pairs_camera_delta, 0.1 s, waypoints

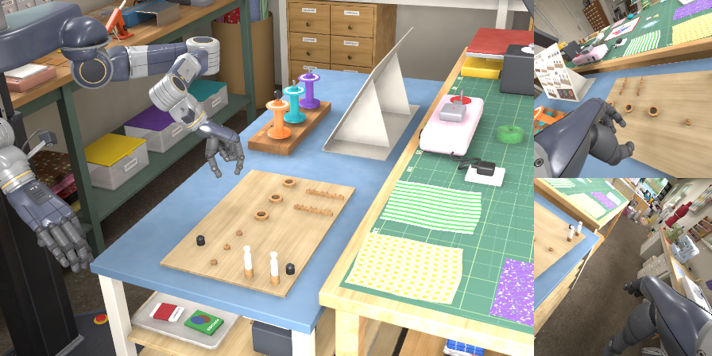R -370 130 1121, 5 87 48, 85 22 -48, 96, tips 15 -12 123, 21 106 124, 4 106 125, -13 107 122, -28 104 102. L -96 -17 1498, 9 94 33, -96 17 -21, 17, tips 15 -25 124, 15 -70 126, 6 -43 74, -10 -40 66, -21 -39 60. Base. Camera 808, -5 -87 -48

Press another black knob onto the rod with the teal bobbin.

R: position x=+0 y=+0 z=+0 rotation rx=+0.0 ry=+0.0 rz=-0.1 | L: position x=-29 y=+53 z=-51 rotation rx=+0.0 ry=-0.1 rz=-0.1 grip=-1 thumb thumb_x=+0 thumb_y=-1 thumb_z=+0 index index_x=+0 index_y=+0 index_z=+0 middle middle_x=+0 middle_y=+0 middle_z=+0 ring ring_x=+0 ring_y=+0 ring_z=+0 little little_x=+0 little_y=+0 little_z=+0 | base forward=+0 left=-1 turn_left=+0.0
